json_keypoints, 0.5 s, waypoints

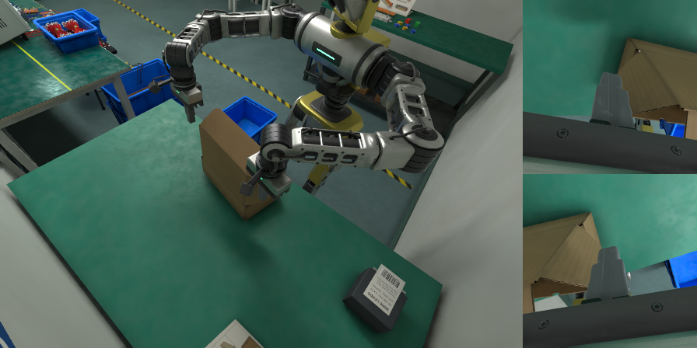R 521 -163 226, 0 4 -100, 1 -100 -4, 0. L 519 206 224, 0 -5 -100, 0 -100 5, 0. Base. Camera 791 448 787, -44 -42 -79, -77 63 9
{"right": {"points": [520.5, -168.2, 345.6, 520.9, -152.9, 226.2, 521.0, -172.9, 225.3]}, "left": {"points": [519.3, 211.7, 343.8, 519.2, 196.1, 224.3, 519.2, 216.1, 223.4]}, "base": [0.0, 0.0, 0.000]}

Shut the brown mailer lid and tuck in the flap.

{"right": {"points": [487.7, -165.0, 329.7, 487.5, -125.2, 216.1, 487.6, -144.5, 211.1]}, "left": {"points": [485.9, 208.2, 328.1, 486.2, 168.7, 214.3, 486.0, 188.4, 209.3]}, "base": [-0.1, 0.0, 0.000]}
